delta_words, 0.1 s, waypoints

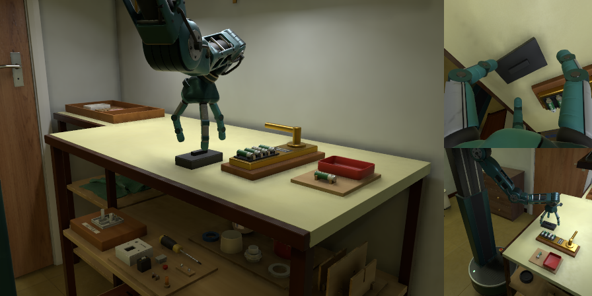R -58 219 982, -3 100 -2, 96 2 -28, 117, tips 0 -50 154, 70 41 154, -60 35 155. Base. Camera 288, 0 24 97, 100 0 0

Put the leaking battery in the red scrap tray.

R right 94 up 20 near 33 tipaway 2 cw 20 tipleft 1 close 1t500503499i500500500m499501498 B500500500
